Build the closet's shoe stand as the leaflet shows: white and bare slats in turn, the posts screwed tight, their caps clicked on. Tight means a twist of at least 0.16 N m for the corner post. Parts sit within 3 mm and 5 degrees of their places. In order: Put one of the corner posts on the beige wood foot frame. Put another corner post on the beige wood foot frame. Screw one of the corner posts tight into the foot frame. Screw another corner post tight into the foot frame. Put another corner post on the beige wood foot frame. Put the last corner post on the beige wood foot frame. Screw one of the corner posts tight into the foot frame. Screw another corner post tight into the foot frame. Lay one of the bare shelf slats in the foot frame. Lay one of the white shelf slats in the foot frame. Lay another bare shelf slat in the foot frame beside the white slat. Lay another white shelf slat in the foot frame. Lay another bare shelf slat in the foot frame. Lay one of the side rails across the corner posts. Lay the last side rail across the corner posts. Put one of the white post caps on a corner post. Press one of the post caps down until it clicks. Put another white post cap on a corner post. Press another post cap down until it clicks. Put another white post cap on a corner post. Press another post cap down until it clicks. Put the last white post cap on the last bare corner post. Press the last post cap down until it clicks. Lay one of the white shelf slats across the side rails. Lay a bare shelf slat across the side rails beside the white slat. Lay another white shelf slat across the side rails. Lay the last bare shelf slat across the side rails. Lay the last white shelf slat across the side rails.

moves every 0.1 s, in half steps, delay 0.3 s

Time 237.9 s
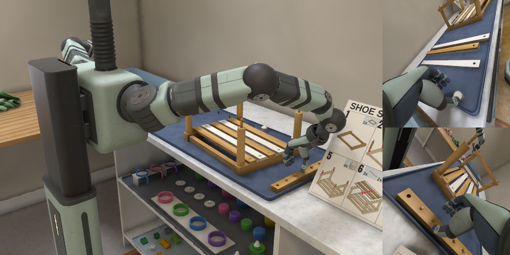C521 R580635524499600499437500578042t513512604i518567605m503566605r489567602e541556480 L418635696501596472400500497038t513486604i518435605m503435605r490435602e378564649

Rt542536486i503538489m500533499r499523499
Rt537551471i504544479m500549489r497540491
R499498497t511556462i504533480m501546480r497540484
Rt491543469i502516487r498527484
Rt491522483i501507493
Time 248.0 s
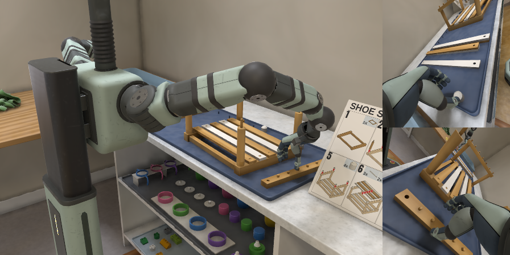C521 R576635529499600499451500587049t513509604i518569606m504572605r490573602e539554474 L418635696501596472400500497038t513486604i518435605m503435605r490435602e378564649

Rt500507500i500495500m500499500
R498502496t500501500i500499500m500498500
R496512491500496500500t500504500i500497500
R493522484500494500500t500498500i500501500
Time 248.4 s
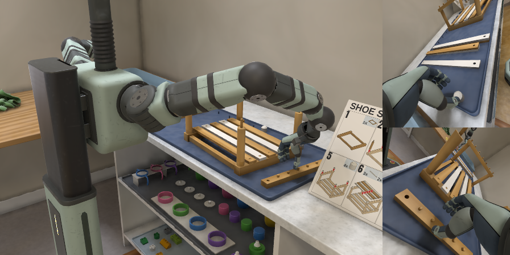C521 R576635529499600499451500587043t513512604i518567606m504569605r490568602e539554474 L418635696501596472400500497038t513486604i518435605m503435605r490435602e378564649

R495532488
R497538494t500501500i500497500m500498500r500498500
R499534497t500505500i500493500m500494500r500494500
R498524499t500509500i500490500m500491500r500491500
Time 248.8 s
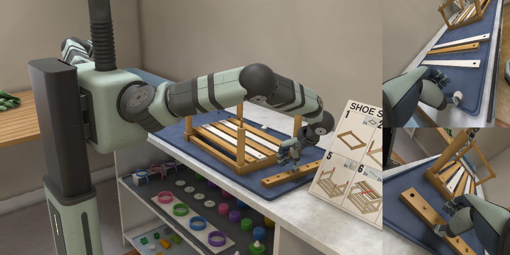C521 R575639527499600499449500586041t512513604i518566606m504567605r490567602e539556474 L418634696501596472400500497038t513486604i518435605m503435605r490435602e378564649

R498512499t500511500i500494500m500490500r500490500
Rt500504500i500498500m500498500r500494500
Rt501510497i500492498m500499499r500498499
Rt502522492i499485495m500496497r500495498
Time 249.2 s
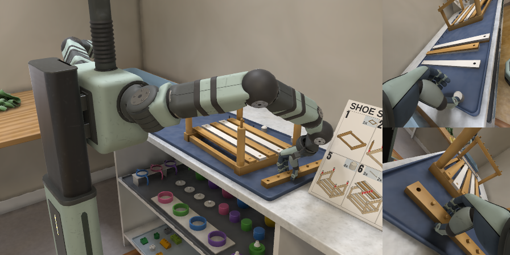C521 R575645527499600499449500586027t512519605i518559606m504559606r490559603e541558475 L418635696501596472400500497038t513486604i518435605m503435605r490435602e378564649

Rt503530488i499481493m500492497
Ri499482494
Rt503530488i499480493m500491497
hold
Rm500492498
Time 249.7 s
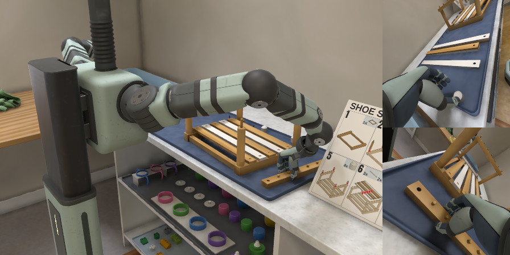C521 R575645527499600499449500586024t512521604i517557605m503558605r489558602e541558475 L418635696501596472400500497038t513486604i518435605m503435605r490435602e378564649

hold
hold
R499494497
R499476497
R498458499
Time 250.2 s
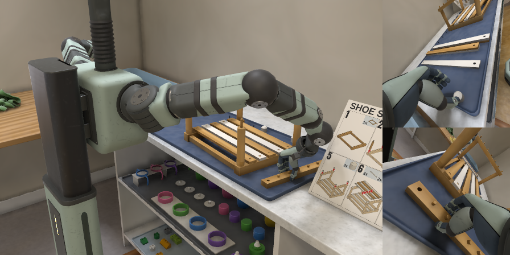C521 R575645527499600499449500586024t512521604i516557605m503558605r489558602e541558475 L418634696501596472400500497038t513486604i518435605m503435605r490435602e379564649

R498452499
R498458499e495486497
R498476499
hold
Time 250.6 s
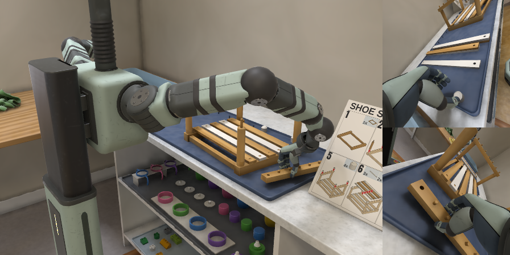C521 R575638527499600499449500586024t513521604i516557605m503558605r489557602e539555474 L418634696501596472400500497038t513486604i518435605m503435605r490435602e379564649

R499500497
hold
R498494499
R496476500
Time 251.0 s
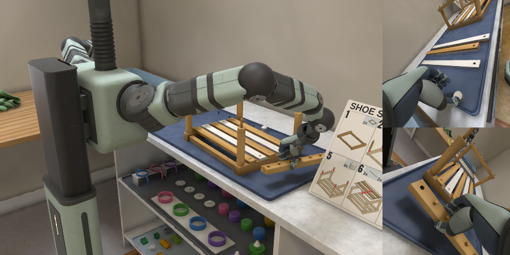C521 R575635527499600499449500586024t513521604i516557605m503558605r489557602e538554473 L418634696501596472400500497038t513486604i518435605m503435605r490435602e379564649

R494454503
R489430507501498498500t501530488i501480493
R488412509
R485402510
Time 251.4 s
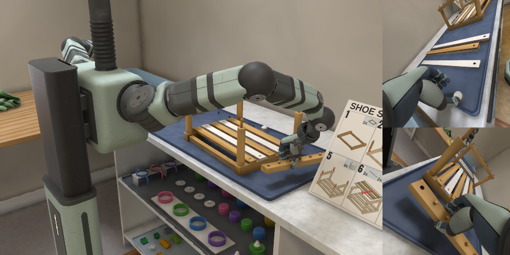C521 R575630527499600499449500586024t513521604i516557605m503558605r489557602e537551473 L418634696501596472400500497038t513486604i518435605m503435605r490435602e378564649

R483400513
R480402519501498498500
R473408526502498497500
R460420537502496497500e481474501
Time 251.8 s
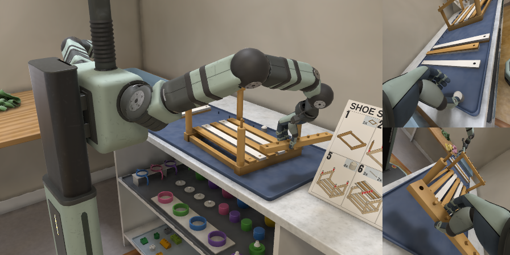C521 R572613529500600499448501586024t512521604i517557605m503558605r490558602e532541472 L418634696501596472400500497038t513486604i518435605m503435605r490435602e378564649

R451436545502496497500
R444470553502496497500
R444500553503496495500
R460518537504496498500
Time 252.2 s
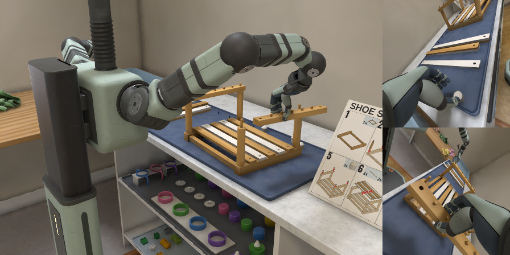C521 R564592538502600500446501584024t512521604i517557605m503558605r490558602e527535472 L418635696501596472400500497038t513486604i518435605m503435605r490435602e379564649

R478522518503498499500
R493514505
hold
hold
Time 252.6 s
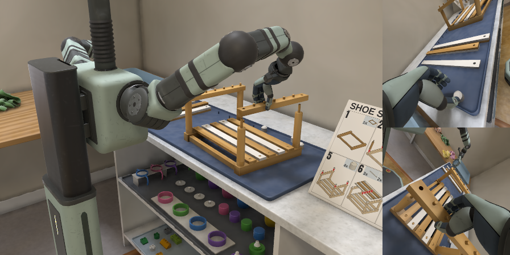C521 R555595547505600502444501583024t512521604i517557605m503558605r490558602e528536471 L418635696501596472400500497038t513486604i518435605m503435605r490435602e379564649

hold
hold
hold
hold
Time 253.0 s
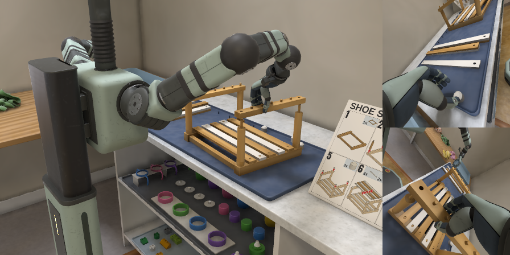C521 R555595547505600502444501583024t512521604i517557605m503558605r490558602e528537471 L418635696501596472400500497038t513486604i518435605m503435605r490435602e379564649

R499500497
R502502497501500498500
R503506495499502497500
hold
R499502497
R499504497
R499508497
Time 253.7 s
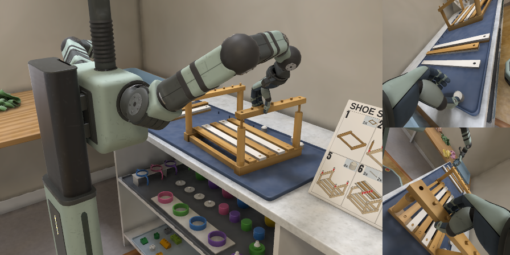C521 R555596547506600501445502584024t512521604i517557605m503558605r490558602e528537470 L418635696501596472400500497038t513486604i518435605m503435605r490435602e379564649

R499510497
R499510497
R499508497
R499508497
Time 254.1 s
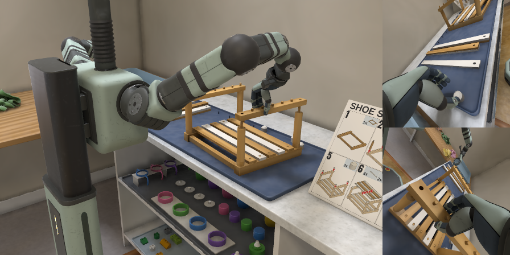C521 R555598547506600501445502584024t512521604i517557605m503558605r490558602e529538470 L418635696501596472400500497038t513486604i518435605m503435605r490435602e379564649

R499510497
R499510497
R499508497
R499508497
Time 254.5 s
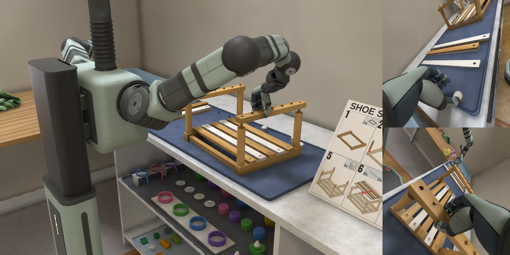C521 R556601547506600501445502584024t512521604i517557605m503558605r490558602e529538470 L418635696501596472400500497038t513486604i518435605m503435605r490435602e379564649

R499510497
R499510497
R499508497
R499508497
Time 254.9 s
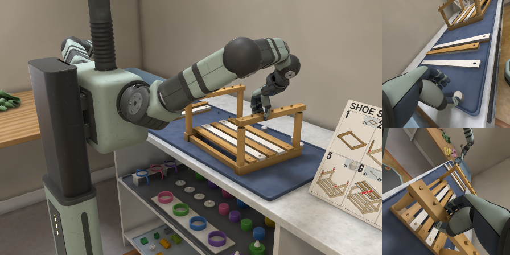C521 R556603547506600501445502584024t512521604i517557605m503558605r490558602e530539470 L418635696501596472400500497038t513486604i518435605m503435605r490435602e379564649

hold
hold
Rt500522493i500486496m501494498r500497499
Rt500507498i500496499m500498499r500499500
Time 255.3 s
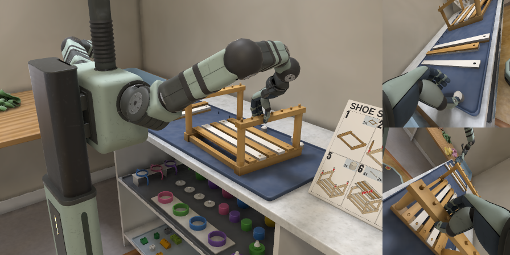C521 R556604547506600502445502584024t512521604i517557605m503558605r490558602e530540470 L418634696501596472400500497038t513486604i518435605m503435605r490435602e379564649

Rt500499500i500501500m500501500r500501500
hold
Ri500501500m500501500r500501500
Rt500500499i500501500m500501500r500501500
R499500497t500497500i500503500m500504500r500504500
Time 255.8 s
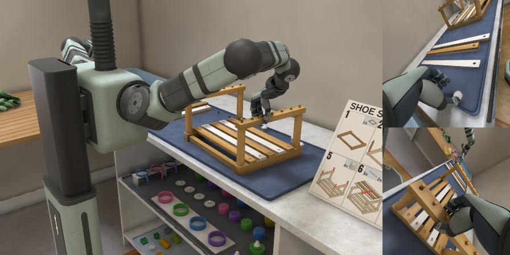C521 R556604547506600502445502584028t512518604i518560605m503559605r489559602e530540470 L418635696501596472400500497038t513486604i518435605m503435605r490435602e379564649

Rt500495500i500505500m500505500r500505500
Rt500496500i500503500m500503500r500503500
Rt500499500
hold
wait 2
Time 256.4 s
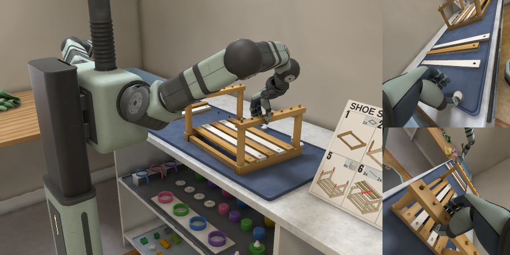C521 R556605547506600502445502584036t512515604i518564605m503564605r489563602e530540470 L418635696501596472400500497038t513486604i518435605m503435605r490435602e379564649

hold
R499498497
hold
R499496497500502500500
R499488497500508500500
R499478497501516498500
R498468499501524498500
R502462501499532497500
R505460503498534499500e491498488
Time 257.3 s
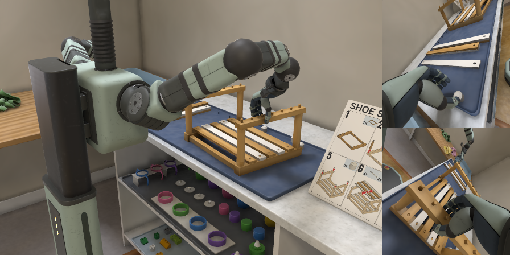C521 R556603547506600501449502586036t512515604i518564605m503564605r489563602e529540469 L418635696501596472400500497038t513486604i518435605m503435605r490435602e379564649

R509462505498536499500
R516464509499536497500
R518468513501536498500t500499500i500501500m500501500r500502500
R521472516501536498500
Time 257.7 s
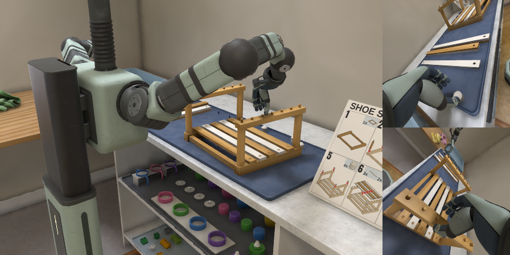C521 R557594548507600499474503597036t512515604i518564605m503564605r489563602e527539466 L418635696501596472400500497038t513486604i518435605m503435605r490435602e379564649

R526474519499536497500
R531478522499536497500
R536484525499536497500
R542490531499536497500
